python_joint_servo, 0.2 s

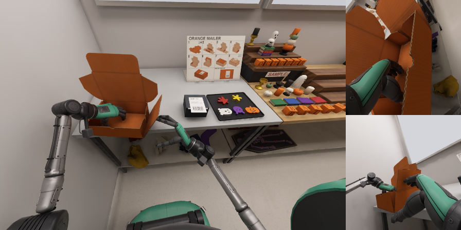R joints -6 11 -12 101 130 -44 -72, 425 -7 861, 21 97 -14, 70 -4 72, 96, tips 15 -12 123, 21 105 124, 4 106 125, -12 107 121, -28 103 103. L joints 24 15 -1 101 40 -83 -60, 549 207 817, 26 12 -96, -47 88 -1, 62, tips 12 -8 124, 18 -85 124, 4 -86 126, -12 -88 122, -27 -90 109. Torso joints 229. Base. Head -9 40. Camera 142 -14 1279, 66 -12 -74, -15 -99 2
right.servo_j([-0.103, 0.191, -0.218, 1.770, 2.275, -0.765, -1.259])
right.gripper.move(0.096)
right.move_thumb(0.015, -0.012, 0.123)
right.move_index(0.021, 0.105, 0.124)
right.move_middle(0.004, 0.106, 0.125)
right.move_ring(-0.012, 0.107, 0.121)
right.move_little(-0.028, 0.103, 0.103)
left.servo_j([0.426, 0.257, -0.013, 1.764, 0.696, -1.450, -1.039])
left.gripper.move(0.062)
left.move_thumb(0.012, -0.008, 0.124)
left.move_index(0.018, -0.085, 0.124)
left.move_middle(0.004, -0.086, 0.126)
left.move_ring(-0.012, -0.088, 0.122)
left.move_little(-0.027, -0.090, 0.109)
torso.move(0.229)
base.move(0.000, 0.000, 0.000)
head.move(-0.157, 0.694)

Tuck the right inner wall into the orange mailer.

right.servo_j([-0.041, 0.168, -0.260, 1.774, 2.255, -0.723, -1.264])
right.move_index(0.021, 0.106, 0.124)
right.move_middle(0.004, 0.106, 0.126)
right.move_little(-0.028, 0.105, 0.102)
left.servo_j([0.426, 0.257, -0.022, 1.741, 0.688, -1.450, -1.043])
left.gripper.move(0.064)
left.move_thumb(0.015, -0.007, 0.124)
left.move_index(0.021, -0.086, 0.126)
left.move_little(-0.028, -0.089, 0.109)
torso.move(0.228)
